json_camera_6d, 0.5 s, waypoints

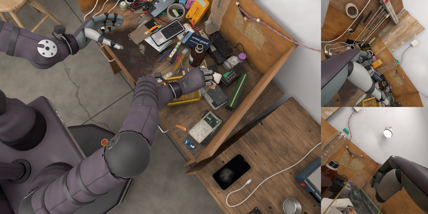R 190 -127 897, 74 -17 65, 52 -48 -71, 0, tips 22 46 89, 16 43 140, 6 35 80, -9 32 70, -22 32 63. L -135 -247 759, 97 3 23, 9 88 -48, 114, tips 15 24 137, 21 -109 141, 4 -109 141, -13 -110 136, -28 -111 118. Camera 961, 0 -30 -95
{"right": {"position": [0.190, -0.127, 0.897], "rotation": [-0.430, -0.862, 0.267, 0.517, -0.478, -0.710], "gripper": 0.000, "thumb": [0.022, 0.046, 0.089], "index": [0.016, 0.043, 0.140], "middle": [0.006, 0.035, 0.080], "ring": [-0.009, 0.032, 0.070], "little": [-0.022, 0.032, 0.063]}, "left": {"position": [-0.135, -0.247, 0.759], "rotation": [0.214, -0.483, -0.849, 0.086, 0.875, -0.476], "gripper": 0.114, "thumb": [0.015, 0.024, 0.137], "index": [0.021, -0.109, 0.141], "middle": [0.004, -0.109, 0.141], "ring": [-0.013, -0.110, 0.136], "little": [-0.028, -0.111, 0.118]}}

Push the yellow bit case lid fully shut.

{"right": {"position": [0.109, -0.113, 0.898], "rotation": [-0.430, -0.862, 0.270, 0.520, -0.481, -0.706], "gripper": 0.000, "thumb": [0.022, 0.047, 0.089], "index": [0.015, 0.043, 0.140], "middle": [0.006, 0.035, 0.080], "ring": [-0.009, 0.032, 0.071], "little": [-0.022, 0.031, 0.063]}, "left": {"position": [-0.136, -0.247, 0.759], "rotation": [0.213, -0.483, -0.849, 0.087, 0.875, -0.476], "gripper": 0.114, "thumb": [0.015, 0.024, 0.137], "index": [0.021, -0.109, 0.141], "middle": [0.004, -0.109, 0.141], "ring": [-0.013, -0.110, 0.136], "little": [-0.028, -0.111, 0.118]}}
